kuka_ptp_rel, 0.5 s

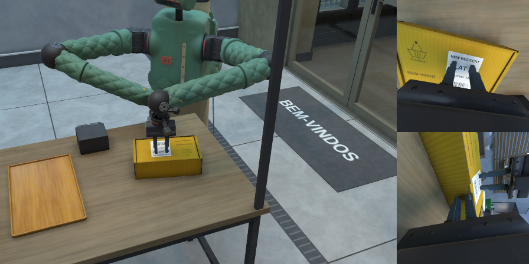R joints 102 25 -111 120 16 -68 12, 769 108 61, 88 34 -34, 32 13 94, 11. L joints 108 33 -107 86 104 -84 71, 884 151 92, 2 1 -100, 36 -93 0, 30. Torso joints 458. Base. Camera 2167 572 1036, -82 -18 -54, -22 97 2

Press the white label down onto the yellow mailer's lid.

R: GRIP(11.2)
L: PTP_REL {A1 0.39, A2 1.43, A3 0.63, A4 5.83, A5 -0.54, A6 0.27, A7 4.47}
